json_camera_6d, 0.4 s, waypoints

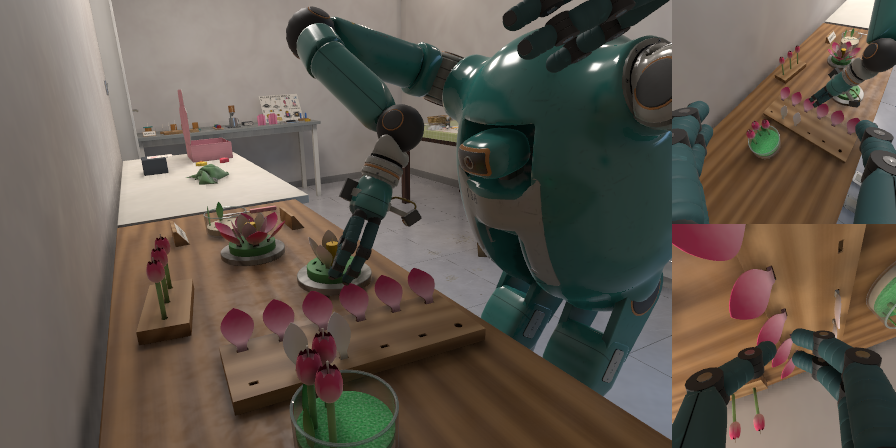R 7 70 677, -39 92 -1, 16 5 -99, 13, tips 0 -16 146, 12 15 147, -12 15 147. L 175 -146 365, -73 39 57, 55 -15 82, 126, tips 0 75 145, 12 -74 147, -12 -74 147. Base. Camera 1159, -6 -95 -31
{"right": {"position": [0.007, 0.070, 0.677], "rotation": [0.907, 0.386, 0.169, 0.160, 0.054, -0.986], "gripper": 0.013, "thumb": [0.000, -0.016, 0.146], "index": [0.012, 0.015, 0.147], "middle": [-0.012, 0.015, 0.147]}, "left": {"position": [0.175, -0.146, 0.365], "rotation": [-0.404, -0.909, 0.103, 0.554, -0.153, 0.818], "gripper": 0.126, "thumb": [0.000, 0.075, 0.145], "index": [0.012, -0.074, 0.147], "middle": [-0.012, -0.074, 0.147]}, "base": [0.000, 0.000, 0.000]}

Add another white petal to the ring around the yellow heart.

{"right": {"position": [0.008, 0.097, 0.620], "rotation": [0.942, 0.186, 0.278, 0.305, -0.138, -0.942], "gripper": 0.013, "thumb": [0.000, -0.016, 0.146], "index": [0.012, 0.014, 0.147], "middle": [-0.012, 0.015, 0.147]}, "left": {"position": [0.175, -0.145, 0.365], "rotation": [-0.405, -0.908, 0.102, 0.555, -0.156, 0.817], "gripper": 0.126, "thumb": [0.000, 0.075, 0.145], "index": [0.012, -0.074, 0.147], "middle": [-0.012, -0.074, 0.147]}, "base": [0.000, 0.000, 0.000]}
